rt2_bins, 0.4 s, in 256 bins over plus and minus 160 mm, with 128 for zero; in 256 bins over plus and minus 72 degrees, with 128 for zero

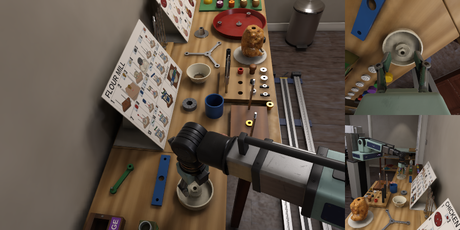R 604 86 56, 0 0 -100, -25 -97 0, 57. Camera 377 333 779, 48 -44 -76, -76 -64 -11

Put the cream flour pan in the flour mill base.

0 128 128 108 128 128 128 102
